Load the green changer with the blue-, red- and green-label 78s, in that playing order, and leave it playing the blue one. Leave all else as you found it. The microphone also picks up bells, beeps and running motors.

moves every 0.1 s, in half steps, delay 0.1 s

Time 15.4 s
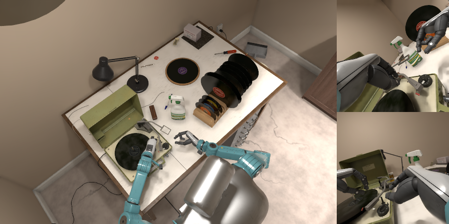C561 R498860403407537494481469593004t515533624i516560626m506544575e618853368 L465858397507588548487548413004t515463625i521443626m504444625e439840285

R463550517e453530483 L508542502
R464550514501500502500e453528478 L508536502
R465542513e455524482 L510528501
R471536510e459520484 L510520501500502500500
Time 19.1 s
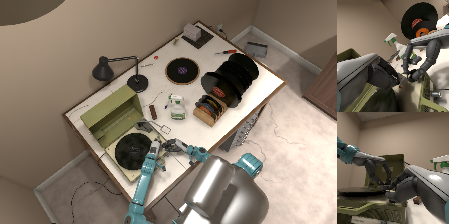C561 R481874396407537494468430564003t515533625i516560626m506544575e588867341 L470869398507587548486549414004t515463624i521444625m504444625e444845284

hold
hold
Rt499504500i500498500
Rt500506500i501495500
Li499502500
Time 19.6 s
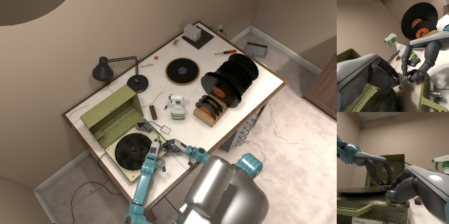C561 R480874396407537495468430564002t515534625i516559625m506544575e588867341 L469869398507587548487549414004t515463624i521444625m504444625e444845284

Rt500506500i501495500
Rt500502499
Rt500506498i500496498m500500499
Rt501509496i501492496m500500497
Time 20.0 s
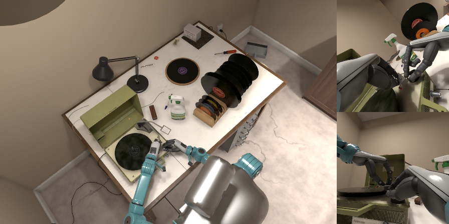C561 R480874396407537495468430564000t515538625i517554626m506544575e588867341 L470869398507587548486549414004t514463624i521445625m504444625e444845284

Rt502512496i502491496
Rm500500497 Lt503498500i500501500
Rt502510497m500500497
Rt502508498i501493498m500500497 Li501501500
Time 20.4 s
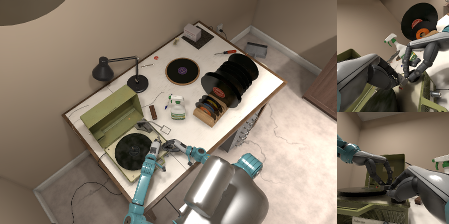C561 R480874396407537495468430564000t515540624i517553625m506544572e588867341 L470869398507587548486549414004t514463624i521445625m504444625e444845284

Rt501504499i500497499m500500497 Li501501499
Ri499498500m500500497 Lt503498500
Rt501505498i500497499m500500497 Li500501499
Rt501504498i500498499
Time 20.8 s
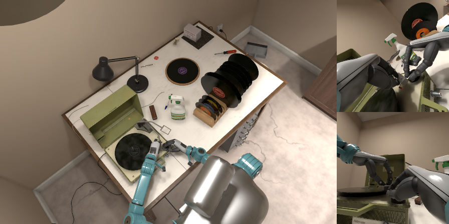C561 R480874396407537494468430564000t515539624i516553625m506544567e588867341 L469869398507587548486549414004t515463625i522444625m504444625e444845284

Rt502506498i501497498 Lt503499499
R498500501496500501500t501505499i500498499 Li500501500
R500500500478508500500
R498500501460516497500m500500501
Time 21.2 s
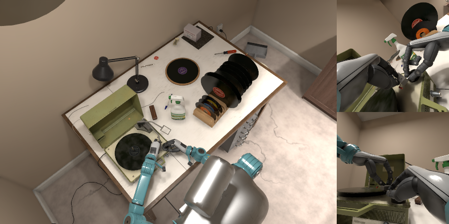C561 R480874396407537494469432567000t515539624i517553625m506544566e589867342 L469869398507587548486549414004t515463624i521444625m504444625e444845284

R498498501443524497500
R499498503431528497500t502506498i501497499e549480597
R501500502417534494500t503508497i501496499m500500499
R500504500406536492500t504510497m500501498
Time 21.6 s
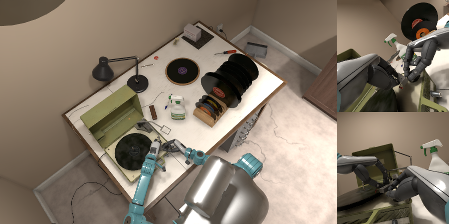C561 R480874396407536495483469593000t514538625i517551624m506544567e598864357 L470869398507587548486549414004t515462624i522443625m504444625e444845284

R499504498402538492500t504511496i500496498m500500497
R497502499402538492500t504511496i500494497m500501497 Li499502499
R497502499401538491500i501494497e436508494
R499502498399538492500e431504504
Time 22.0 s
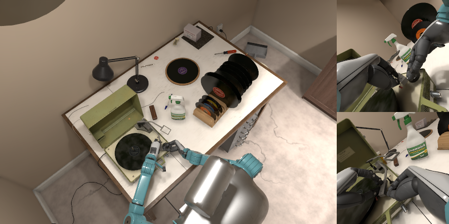C561 R480874396407536495507530595000t514540624i517552624m506544564e592865358 L470869398507587548486549414004t516462624i521443626m504444625e444845284

R499502498402538492500t506509497i501494498e438494529
R499504498405536493500t508508498e438492526 Li500503500
R499506498412534493500 Lt502500501
R497504499417532494500
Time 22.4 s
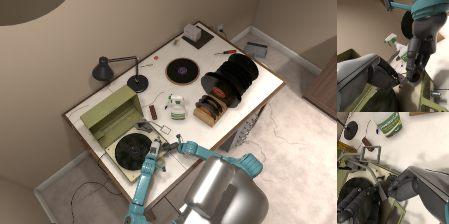C561 R480874395407537495530583548000t512542623i517552625m506545563e579864362 L470869398507587548486549414004t515462624i521443625m504444625e444845284

R497502499433526496500
R497502499450518497500 Li500502499
R498502501472510497500
R498502501489504498500 Lt502499499
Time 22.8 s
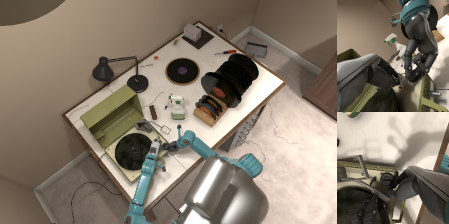C561 R480874395407536494537593497000t514541624i517553625m506545563e568863361 L470869398507587548486549414004t515463625i521444626m504444625e444845284

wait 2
Rt504507498
Rt502503499i500497499
Rt500499500i500501500
hold
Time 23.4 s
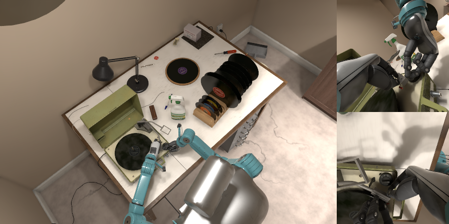C561 R480874395407537494537592492000t514540624i517554625m506545563e567863361 L469869398507587548486549414004t515463624i521444625m504444625e444845284

Rt500498500i500502500
Rt501497500i500502500
Ri500503500
Rt501497500 Lt502498500
hold
Rt501497501 Li500501499
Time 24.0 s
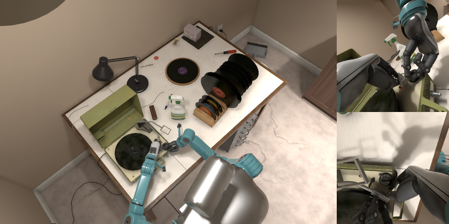C561 R480874395407537494537592492000t514539623i517556625m506545563e567863361 L469869398507587548486549414004t515463624i521444625m504444625e444845284

Re503498505
R505500497t501497501
R514500493e523502506
R519494492514494500500m500500501e541502519 L502502499
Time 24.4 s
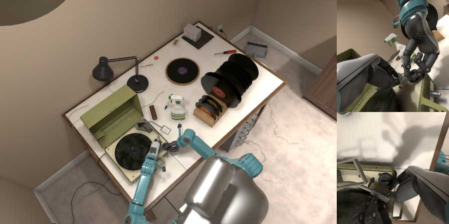C561 R481874394407537494537592492000t515536624i517557625m506545563e568863361 L470869398507587548486549414004t515462624i521443625m504444625e444845284

R517486496533488503500i499501500m500498504e545502521 L500496500t501499500i500503500
R513480498545482504500m500499504 L498484497
R511474498551478505500i499501500m500499507 L493472493
R511472498553478504500i500501500m500500504e534500501 L488462489t499501500i500499500
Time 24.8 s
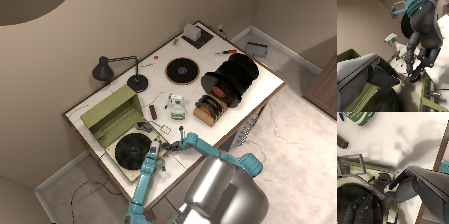C561 R484871394407537495535592519000t515536624i516558625m506544567e576863364 L469867397507588547486548413002t516461624i521445625m504444625e443845284

R511474498554478503500 L484458487502500499500t499502500i500497500m501499500
R512474500555478504500m500500502 L475448476517508489500t499508500i500492500m501493500
R512476500554478503500m500500502 L469442463534518478500i500492500
R508480497543484503500m500500502 L468450461538516478500m500494500
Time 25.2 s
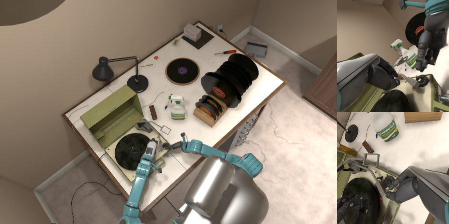C561 R487864393408538494526573563000t515536624i516559625m506543571e587863366 L465855392517581557485559421013t515467624i521439625m504439625e435839276

R504486499530488502500m500500502 L475464473528510481500
R504490502523490502500m500500502 L484472482522508486500
R504490502521492503500m500500502 L483476485520506487500e445400496
R504490499523492502500 L478476481520504487500e455404501
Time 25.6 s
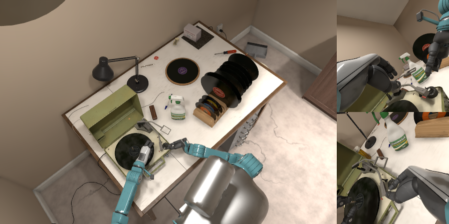C561 R488862393407537494519559578000t515536624i516559625m506543573e592862368 L461848388529566569488574434018t515469624i521437625m504437625e425824271

R506484501531486496500 L471462471530508480500e471428493
R505476504539480491500 L467448460544512472500e485462484
R503470505544476483500 L464440452550512467500e495492482
R502468506545476473500 L462438453551508464500
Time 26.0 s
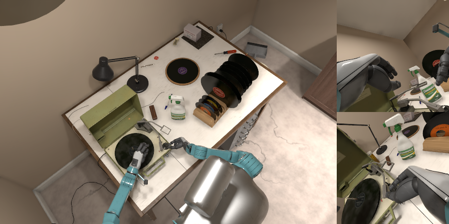C561 R489857394411545493510534593000t515536624i516559625m506543574e595859374 L454836381544537582500591458018t515469624i521437625m504437625e421814268

R501468509543476467500e481468558 L463438455550504463500
R500468507543476467500e479464559 L464438456550502463500
R498468508541474468500 L464438456549500461500
R498470508541476468500 L464436456548496459500
